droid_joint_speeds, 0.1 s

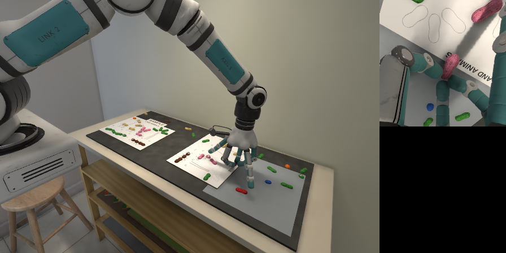R joints 37 49 83 0 51 -12, 546 -361 46, -5 3 -100, 91 -42 -6, 12, tips 0 -14 133, 104 -34 137, 8 12 133, -7 10 131, -105 -34 136. Torso joints 669. Base. Camera -5 -543 453, 74 52 -43, 58 -81 3

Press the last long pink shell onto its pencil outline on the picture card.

[-0.37, 0.06, -0.03, -0.08, 0.09, -0.08, 0.94, 0.000, 0.000, 0.000, 0.000, 0.000, 0.000, 0.000, 0.000, 0.000, 0.000, 0.000, 0.000, 0.000, 0.000, 0.000, 0.001, 0.000, 0.000, 0.00]
